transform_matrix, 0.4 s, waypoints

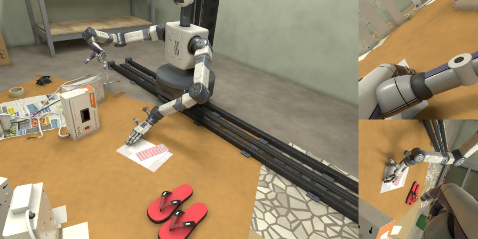R 641 -133 389, 63 55 -55, -75 63 -23, 72, tips 15 -12 123, 15 105 124, 6 44 74, -10 40 66, -22 39 59. L 564 218 -9, 26 -6 -96, -96 -15 -25, 96, tips 123 -4 33, 22 -117 119, 4 -129 120, -14 -121 114, -39 -123 85. Base. Camera 1153 1301 962, -55 -63 -55, -78 62 7
right matrix: -0.218 -0.745 0.630 0.641 -0.549 0.627 0.552 -0.133 -0.807 -0.226 -0.546 0.389; gripper: 0.072; thumb: 0.015 -0.012 0.123; index: 0.015 0.105 0.124; middle: 0.006 0.044 0.074; ring: -0.010 0.040 0.066; little: -0.022 0.039 0.059
left matrix: 0.125 -0.958 0.258 0.564 -0.987 -0.145 -0.063 0.218 0.098 -0.247 -0.964 -0.009; gripper: 0.096; thumb: 0.123 -0.004 0.033; index: 0.022 -0.117 0.119; middle: 0.004 -0.129 0.120; ring: -0.014 -0.121 0.114; little: -0.039 -0.123 0.085
base: 0.000 0.000 0.000

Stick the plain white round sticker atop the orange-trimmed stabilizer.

right thumb: 0.015 -0.013 0.123; little: -0.021 0.039 0.059
left matrix: 0.125 -0.959 0.254 0.564 -0.987 -0.146 -0.065 0.218 0.100 -0.242 -0.965 -0.009; index: 0.022 -0.112 0.121; middle: 0.005 -0.129 0.120; ring: -0.015 -0.112 0.120
